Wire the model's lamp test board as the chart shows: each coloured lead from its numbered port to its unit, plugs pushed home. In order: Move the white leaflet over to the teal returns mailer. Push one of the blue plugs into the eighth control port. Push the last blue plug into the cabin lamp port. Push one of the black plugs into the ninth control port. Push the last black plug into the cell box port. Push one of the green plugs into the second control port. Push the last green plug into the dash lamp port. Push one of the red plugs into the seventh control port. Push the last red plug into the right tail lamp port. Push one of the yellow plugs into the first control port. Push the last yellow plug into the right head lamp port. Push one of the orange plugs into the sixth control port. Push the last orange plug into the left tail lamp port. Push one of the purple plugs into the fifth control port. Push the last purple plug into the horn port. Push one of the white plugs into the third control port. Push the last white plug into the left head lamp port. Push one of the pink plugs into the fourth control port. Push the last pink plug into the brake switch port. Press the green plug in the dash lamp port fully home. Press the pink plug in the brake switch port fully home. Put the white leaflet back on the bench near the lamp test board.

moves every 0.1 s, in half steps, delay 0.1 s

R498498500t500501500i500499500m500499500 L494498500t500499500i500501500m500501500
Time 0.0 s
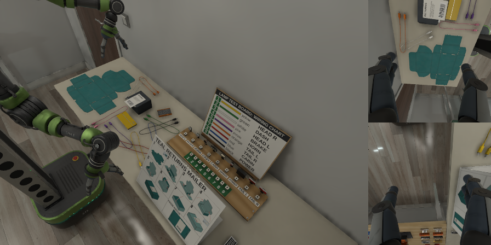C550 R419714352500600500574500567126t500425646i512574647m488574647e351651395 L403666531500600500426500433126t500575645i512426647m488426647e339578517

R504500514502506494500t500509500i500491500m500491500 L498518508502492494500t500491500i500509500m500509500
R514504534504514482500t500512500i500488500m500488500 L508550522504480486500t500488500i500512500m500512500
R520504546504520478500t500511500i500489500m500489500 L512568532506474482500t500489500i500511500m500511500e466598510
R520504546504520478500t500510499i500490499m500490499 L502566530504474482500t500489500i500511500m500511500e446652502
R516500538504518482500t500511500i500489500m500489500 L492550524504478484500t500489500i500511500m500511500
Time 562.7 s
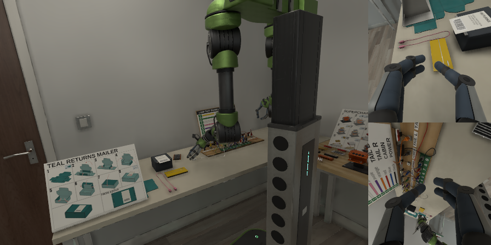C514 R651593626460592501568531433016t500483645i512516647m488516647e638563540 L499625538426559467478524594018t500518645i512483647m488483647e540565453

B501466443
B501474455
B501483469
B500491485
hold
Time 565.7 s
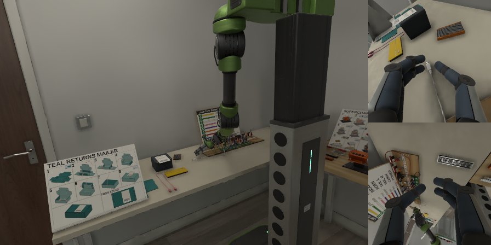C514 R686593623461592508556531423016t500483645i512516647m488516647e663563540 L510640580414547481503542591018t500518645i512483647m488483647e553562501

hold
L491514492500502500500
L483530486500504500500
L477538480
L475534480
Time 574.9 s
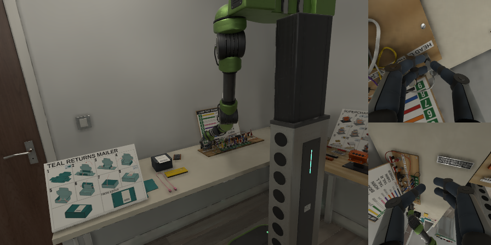C514 R687593623461592508556531423016t500483645i512516647m488516647e663563540 L527640611469586540406465503006t500510646i512483647m488491644e554559512

L499512498
L498512501
L496512499
L493512498
hold
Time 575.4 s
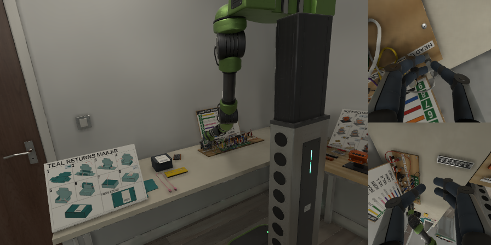C514 R687593622461592508556531423016t500483645i512516647m488516647e663563540 L527641611469586540406465503006t500510646i512483647m488492643e554558513

L494514495
hold
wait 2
L497512490
L499512488498500499500
L499512490
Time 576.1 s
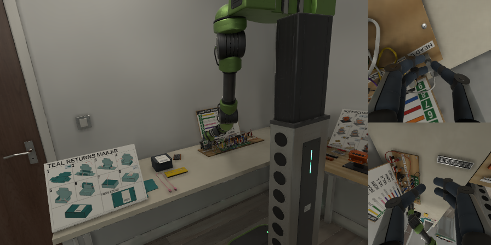C514 R687593623461592508556531423016t500483645i512516647m488516647e663563540 L527641611469586541406465503006t500511646i512483647m488492643e554558513

L500512492
L499506496
L498506499
L496506499
L494506500
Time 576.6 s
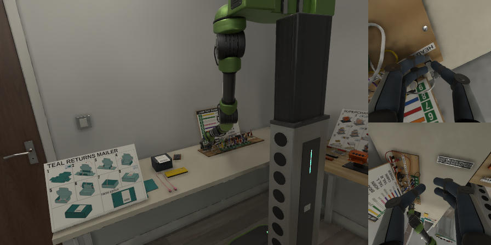C514 R687593623461592508556531423016t500483645i512516647m488516647e663563540 L528642611470586540406466503006t500511646i512483647m488492643e554559512

L491506498
L491506497
L492506494
L493506492
L496508493
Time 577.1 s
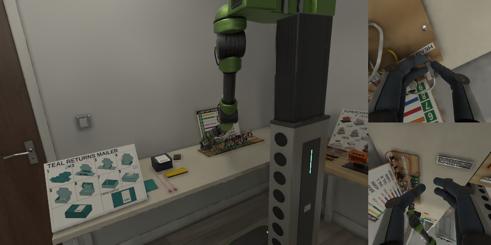C514 R687593623461592508556531423016t500483645i512516647m488516647e663563540 L527642611470587540406466504006t500511646i512483647m488491644e554559512

L496508495
hold
L496508495
hold
L496508495
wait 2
L497500497
L499494498
hold
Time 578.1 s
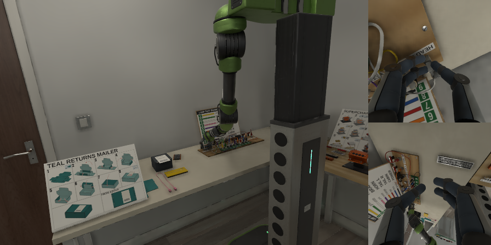C514 R687593623461592508556531423016t500483645i512516647m488516647e663563540 L527642611470586540406466503006t500511646i512483647m488491644e554559512

hold
hold
L499496498
hold
hold
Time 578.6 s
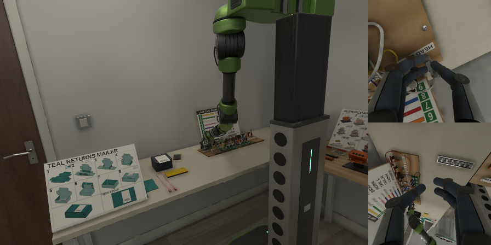C514 R687593623461592508556531423016t500483645i512516647m488516647e663563540 L527641611470587540406466503006t500510646i512483647m488491644e554559512

Lt500494498m500510496
Lt500501500m500501500
Lt500502500i500498500m500499500
Lt500503500i500497500m500497500
Lt500503500i500495500m500496500
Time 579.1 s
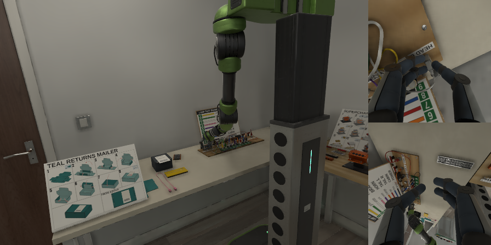C514 R687593623461592508556531423016t500483645i512516647m488516647e663563540 L527641611470587540406466503010t500513647i512482647m488490644e554559512

Lt500508499m500493501
Lt500507499i500499500m500493502
Lt500504499i500502500m500496502
Li500503500m500498501
hold
hold
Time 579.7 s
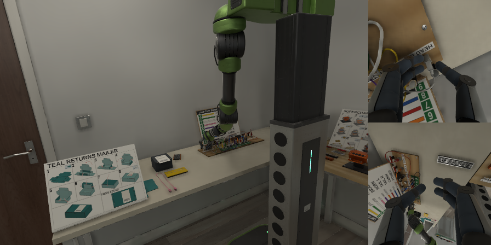C514 R687593623461592508556531423016t500483645i512516647m488516647e663563540 L527641611470587540406466503021t500520645i512481647m488482646e554559512

hold
L501494496
L503488495
L503474491
L507458488
L511436480
L517410474
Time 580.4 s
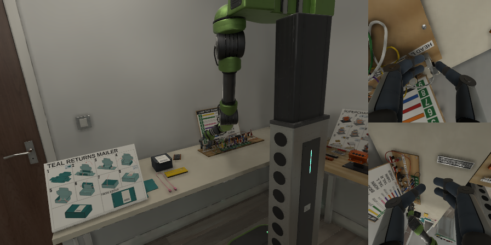C514 R687593623461592508556531423016t500483645i512516647m488516647e663563540 L528638610470587539406466503021t500520645i512481647m488482646e554560509

L500414458494496500500
L465440437480490497500
L432474418467484495500
L413494405460480491500
L413502396457482488500
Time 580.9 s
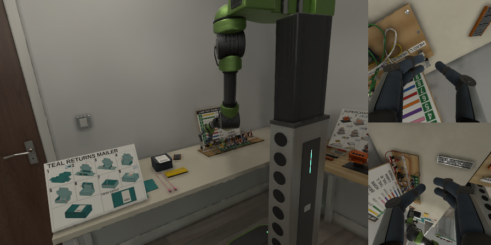C514 R687593623461592508556531423016t500483645i512516647m488516647e663563540 L525625602469590532406467502021t500520645i512481647m488482646e553562499

L416502393454484486500
L423502387454486485500
L427502386455488482500
L430502383454492480500
L432502383456494478500
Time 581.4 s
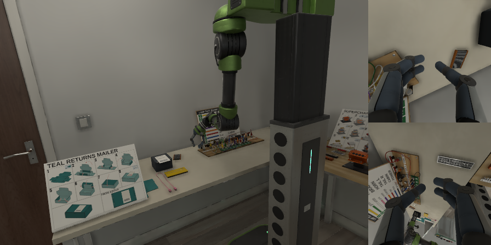C514 R687593623461592508556531423016t500483645i512516647m488516647e663563540 L510626580477597500403477500021t500520645i512481647m488482646e550563495

L431504379455498476500
L431506379455498476500
L430508377457500475500
L428510377457502475500
L428514375457502475500
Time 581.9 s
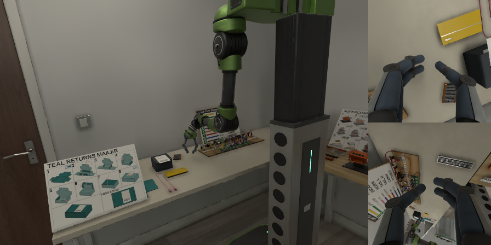C514 R687593623461592508556531423016t500483645i512516647m488516647e663563540 L497627556493595471400493503021t500520645i512481647m488482646e547564491

L428516375457502475500
L428518375457502475500
L428518377457500475500
L430518377459500475500
L432516376459500473500
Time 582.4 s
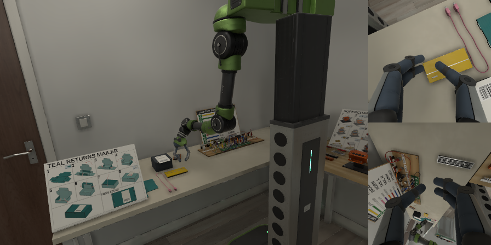C514 R687593623461592508556531423016t500483645i512516647m488516647e663563540 L483630531509583445401513503021t500520645i512481647m488482646e543563492

L434516376460500470500
L436514377460498470500
L435514378460498470500
L432512376462500470500
L447522391469502474500
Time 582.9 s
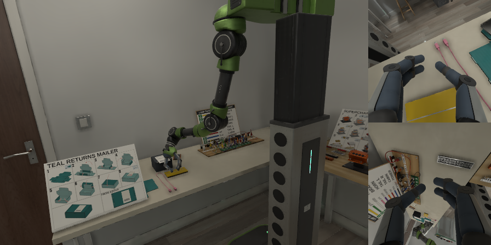C514 R687593623461592508556531423016t500483645i512516647m488516647e663563540 L471633507525561425405532495021t500520645i512481647m488482646e533561495

L479540414480502483500
L502548445
L512536471
hold
hold
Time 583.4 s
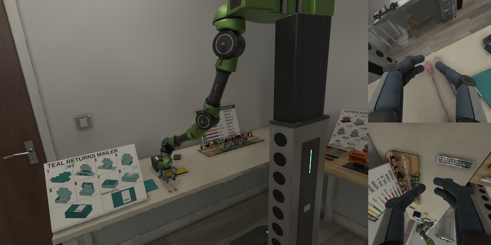C514 R686593623461592508556531423016t500483645i512516647m488516647e663563540 L466639491531547417410543490021t500520645i512481647m488482646e524559497

hold
hold
L507518489500498500500
L517534480500496500500t500496499i500503499m500502500
L524540474t500499500i500501500m500499500
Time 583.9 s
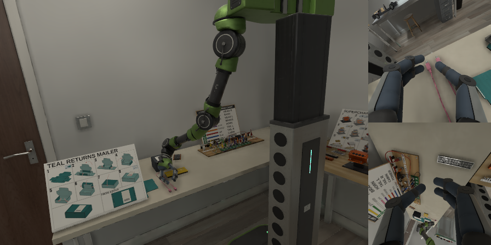C514 R686593623461592508556531423016t500483645i512516647m488516647e663563540 L466640490531547417410542491021t500520645i512481647m488482646e525559497

L524534476t500496499i500503499m500502500
L518526482t500501500i500500501m500500501
L509520489
L505516494
L501514498
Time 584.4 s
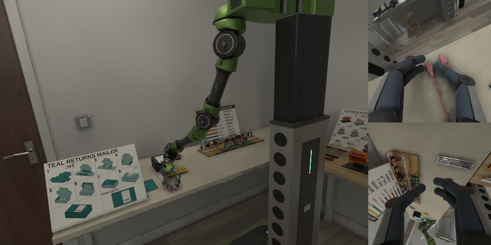C514 R687593623461592508556531423016t500483645i512516647m488516647e663563540 L470647487532547418410543489018t500518645i512483647m488483647e524559497

Lt500500501
Lt500501501
hold
Lt500504502
hold
Lt500505502
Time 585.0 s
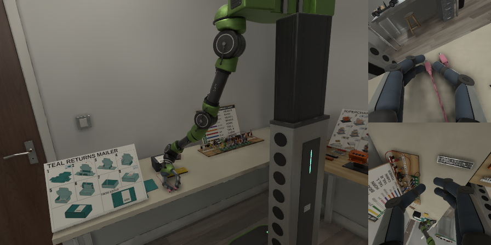C514 R687593623461592508556531423016t500483645i512516647m488516647e663563540 L470648487532547417410542489015t500515644i512483647m488483647e522558498

Lt500502501m500509500
Lt500492500m500519492
Lt500482496m500518492
Lm500514493
Lm500519490
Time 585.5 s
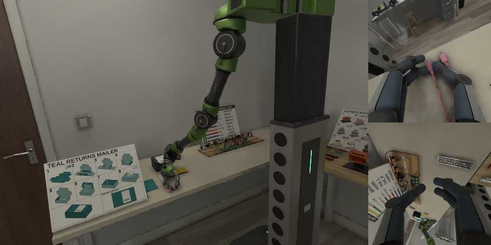C514 R687593623461592508556531423016t500483645i512516647m488516647e663563540 L470648487532547418410542489007t500511645i512483647m488491645e522558498

Lt500490496
hold
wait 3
L501486498
L501468498
L501440498
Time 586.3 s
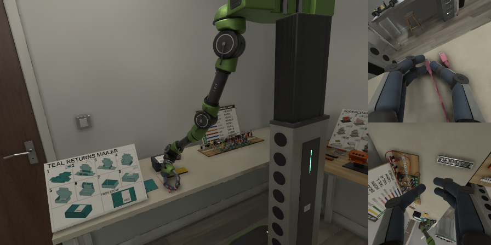C514 R687593623461592508556531423016t500483645i512516647m488516647e663563540 L470648487532547418410542489005t500509645i512483647m488489645e523558498

L505420503501502502500
L532424530506512505500
L562440563510524512500
L588454587515532514500
L599456596518536518500
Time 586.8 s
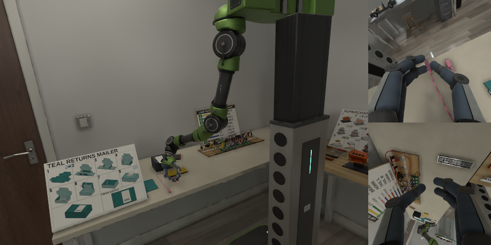C514 R686593623461592508556531423016t500483645i512516647m488516647e663563540 L473636490527550418409540495005t500509645i512483647m488489645e536563490

L604452597522538518500
L603450595525538520500
L603448593528536517500
L601446593530534516500
L599446594531534514500
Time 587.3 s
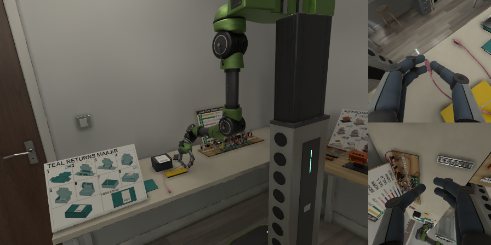C514 R687593623461592508556531423016t500483645i512516647m488516647e663563540 L492627510498563423406526523005t500509645i512483647m488489645e552565477

L599448596533534511500
L599450596534532509500
L601452595535532506500
L601454595535532506500
L603456595537532504500
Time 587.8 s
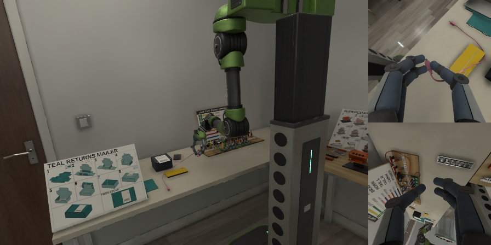C514 R687593623461592508556531423016t500483645i512516647m488516647e663563540 L510617529476577441413510549005t500509645i512483647m488490645e553564469

L603458595536532502500
L603460595536532502500
L603460593537532499500
L603460593537532499500
L603458593537532499500
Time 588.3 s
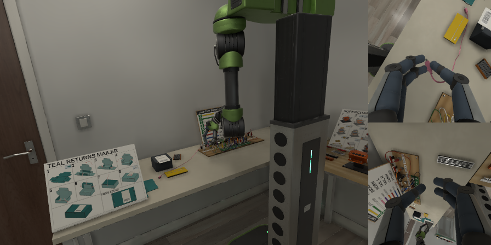C514 R687593623461592508556531423016t500483645i512516647m488516647e663563540 L530609549463587467426494567005t500509645i512483647m488490645e550564470

L603456593537532499500
L602454591537532499500
L601450589539532499500
L599448588540532501500
L593448583538530501500
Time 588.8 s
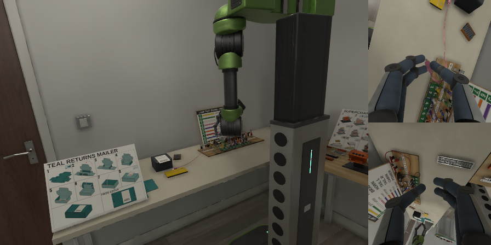C514 R687593623461592508556531423016t500483645i512516647m488516647e663563540 L549601568459591498442475578005t500509645i512483647m488490645e550565476

L568462559527522500500
L539478532
hold
hold
hold
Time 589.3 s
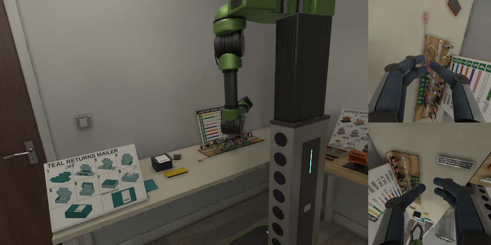C514 R687593623461592508556531423016t500483645i512516647m488516647e663563540 L562594580460589519453462579005t500509645i512483647m488490645e552565480

hold
hold
hold
hold
B502499495
L499498496 B507496482
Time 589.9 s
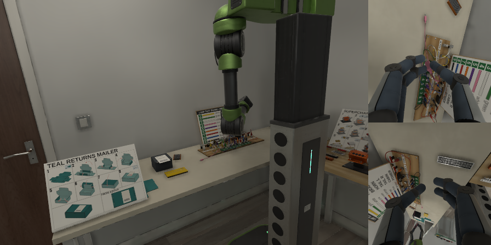C514 R687593623461592508556531423016t500483645i512516647m488516647e663563540 L562594580460589520453461579005t500509645i512483647m488490645e552565480

B514492464
B521488448
B525486438
B525485436
B523487442
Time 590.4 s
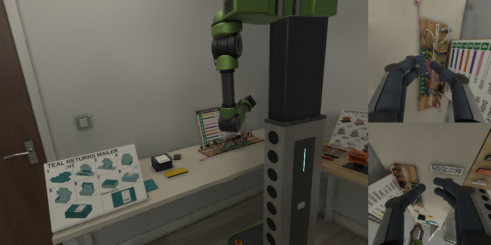C514 R705593619462592513545531416016t500483645i512516647m488516647e671563541 L576594594463589525464461585005t500509645i512483647m488490645e553565497

B518490454
B511494472
hold
hold
hold
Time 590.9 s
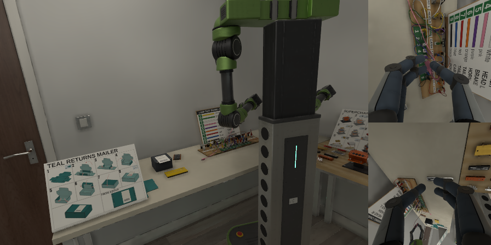C514 R724593615464592518533531411016t500483645i512516647m488516647e678563541 L593594607466589530476462589005t500509645i512483647m488490645e556565513

hold
hold
hold
hold
hold
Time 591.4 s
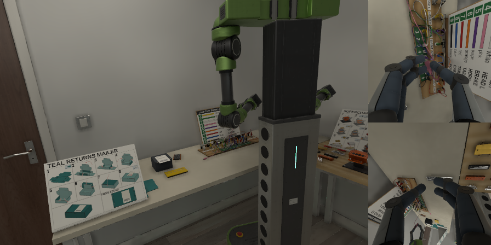C514 R724593615464592518533531411016t500483645i512516647m488516647e679563542 L592594607467589530476462589005t500509645i512483647m488490645e556565513

hold
hold
hold
hold
hold
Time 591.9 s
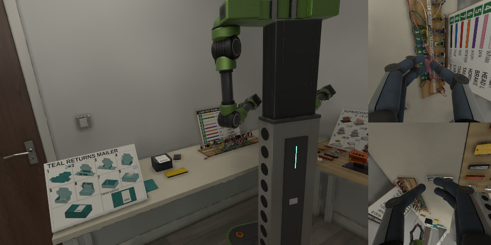C514 R723593614464592518533531411016t500483645i512516647m488516647e679563541 L592594607467589530476461589005t500509645i512483647m488490645e556565513

hold
hold
hold
hold
hold
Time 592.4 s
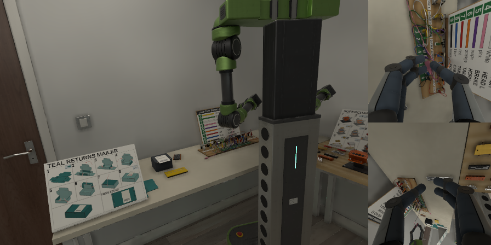C514 R724593615464592518533531411016t500483645i512516647m488516647e679563541 L592594607467589530476461589005t500509645i512483647m488490645e556565513

hold
hold
hold
L488526510505494488500
L482556522509488474500
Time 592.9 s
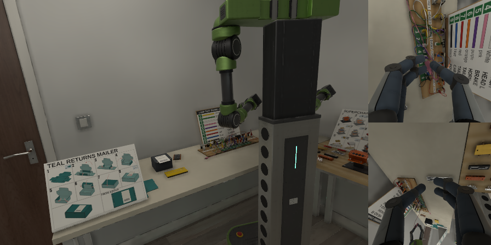C514 R724593615464592518533531411016t500483645i512516647m488516647e679563542 L592594607467589530476461589005t500509645i512483647m488490645e556565513

L475582535514484464500
L473592537518484461500
L473592535520484461500
L474588531520482461500
L476578526519482459500
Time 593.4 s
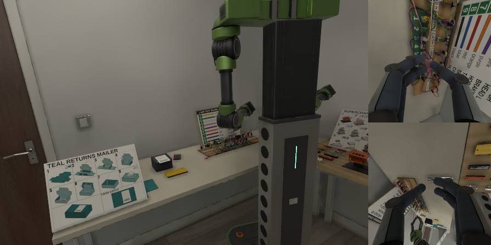C514 R724593615464592518533531411016t500483645i512516647m488516647e679563541 L588610614484592536458461582005t500509645i512483647m488490645e554565510

L480568523519482459500
L478558519519482457500
L479556514517482459500
L484564509514488471500
L491574505
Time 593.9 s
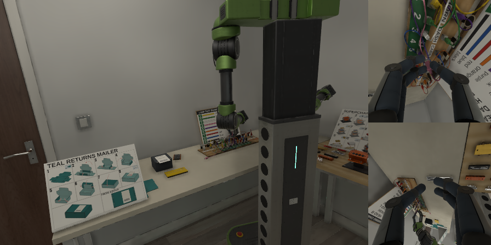C514 R724593614464592518533531411016t500483645i512516647m488516647e679563542 L585623619504588546438466571005t500509645i512483647m488490645e552565506

L496572499
L498562499501498498500
L499538496
L499520498
L499506496
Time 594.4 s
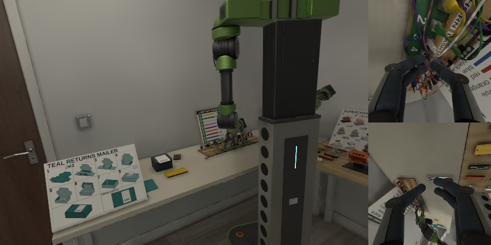C514 R724593615464592518533531411016t500483645i512516647m488516647e679563542 L584635619507587549435467569005t500509645i512483647m488490645e553565508

hold
hold
hold
hold
hold
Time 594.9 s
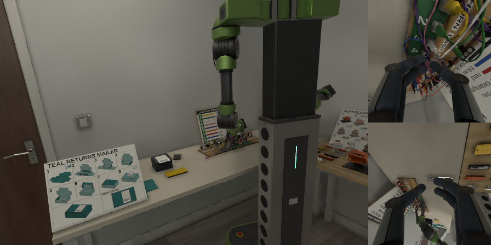C514 R724593614464592518533531411016t500483645i512516647m488516647e679563542 L584635619507587549435467568005t500509645i512483647m488490645e553565508

hold
hold
L499502498500502500500
L500506500502504499500
L500512500
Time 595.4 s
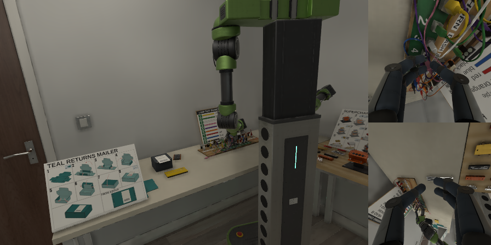C514 R724593614464592518533531411016t500483645i512516647m488516647e679563542 L584636619507587549435467569005t500509645i512483647m488490645e553565508

L500514500
L499512498
L498510499
L489504497
L480502497
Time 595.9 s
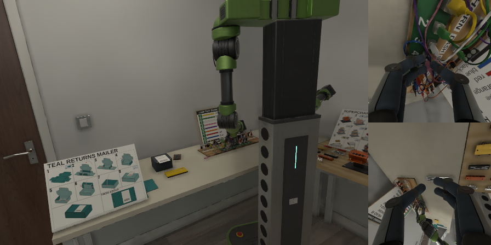C514 R724593615464592518533531411016t500483645i512516647m488516647e679563542 L584638619508587549436466569005t500509645i512483647m488490645e553565508

L476500497
L478500496
L485498498
L493496498
L506498498
